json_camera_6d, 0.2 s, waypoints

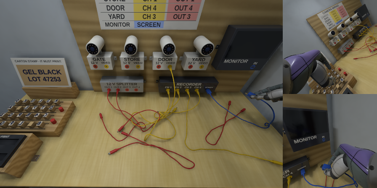R 470 6 485, -31 19 93, 79 -50 36, 7, tips 19 31 124, 16 60 125, 7 45 63, -10 43 56. L -460 78 347, 14 45 88, -35 86 -38, 17, tips 15 -24 124, 16 -69 125, 6 -43 74, -10 -40 66. Base. Head 0 43. Camera 514, 0 -74 -68
{"right": {"position": [0.470, 0.006, 0.485], "rotation": [-0.533, -0.846, -0.007, 0.789, -0.500, 0.358], "gripper": 0.007, "thumb": [0.019, 0.031, 0.124], "index": [0.016, 0.060, 0.125], "middle": [0.007, 0.045, 0.063], "ring": [-0.010, 0.043, 0.056]}, "left": {"position": [-0.460, 0.078, 0.347], "rotation": [0.926, 0.259, -0.276, -0.352, 0.857, -0.377], "gripper": 0.017, "thumb": [0.015, -0.024, 0.124], "index": [0.016, -0.069, 0.125], "middle": [0.006, -0.043, 0.074], "ring": [-0.010, -0.040, 0.066]}, "base": [0.000, 0.000, 0.000], "head": [-0.001, 0.742]}

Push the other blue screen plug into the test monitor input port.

{"right": {"position": [0.495, -0.028, 0.494], "rotation": [-0.373, -0.924, 0.078, 0.914, -0.353, 0.199], "gripper": 0.000, "thumb": [0.019, 0.049, 0.118], "index": [0.019, 0.043, 0.119], "middle": [0.007, 0.045, 0.063], "ring": [-0.010, 0.042, 0.056]}, "left": {"position": [-0.460, 0.078, 0.347], "rotation": [0.926, 0.259, -0.276, -0.352, 0.857, -0.377], "gripper": 0.017, "thumb": [0.015, -0.025, 0.124], "index": [0.015, -0.069, 0.125], "middle": [0.006, -0.043, 0.074], "ring": [-0.010, -0.040, 0.067]}, "base": [0.000, 0.000, 0.000], "head": [-0.001, 0.742]}
